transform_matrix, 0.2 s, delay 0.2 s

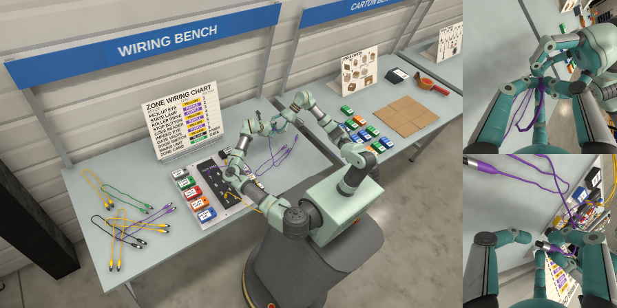R 573 -198 149, 0 64 -77, 0 77 64, 30, tips 0 -23 132, 20 11 132, -20 12 133. L 575 -173 173, 3 -83 -56, 0 -56 83, 8, tips 0 14 146, 8 -5 146, -10 -6 146. Base. Camera -163 764 1332, 48 -42 -77, -58 -81 9
right matrix: -1.000 0.004 -0.001 0.573 0.002 0.766 0.643 -0.198 0.003 0.643 -0.766 0.149; gripper: 0.030; thumb: 0.000 -0.023 0.132; index: 0.020 0.011 0.132; middle: -0.020 0.012 0.133
left matrix: 1.000 0.001 0.029 0.575 0.024 -0.557 -0.830 -0.173 0.015 0.830 -0.557 0.173; gripper: 0.008; thumb: 0.000 0.014 0.146; index: 0.008 -0.005 0.146; middle: -0.010 -0.006 0.146
base: 0.000 0.000 0.000

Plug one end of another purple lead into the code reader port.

right matrix: -0.956 -0.292 -0.004 0.558 -0.242 0.785 0.571 -0.231 -0.164 0.547 -0.821 0.146; gripper: 0.055; thumb: 0.000 -0.036 0.138; index: 0.034 0.019 0.141; middle: -0.034 0.020 0.141
left matrix: 0.987 0.158 0.029 0.570 0.119 -0.599 -0.792 -0.151 -0.108 0.785 -0.610 0.183; gripper: 0.000; thumb: 0.000 -0.002 0.137; index: -0.010 0.006 0.133; middle: 0.009 0.008 0.132
